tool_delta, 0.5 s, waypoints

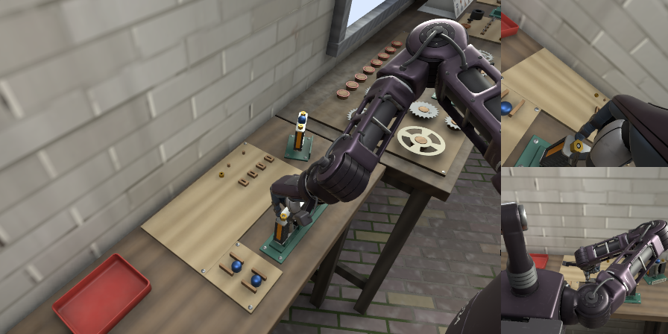R 71 564 436, 0 100 0, -68 0 73, 8, tips 11 24 105, 16 50 107, 6 38 59, -9 35 52, -18 34 47. Base. Camera 1536, 0 70 71, 100 -1 0

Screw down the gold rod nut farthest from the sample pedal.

R500500500500500500492t500515499i502486496m500500499r500500500l500500500 B500500500
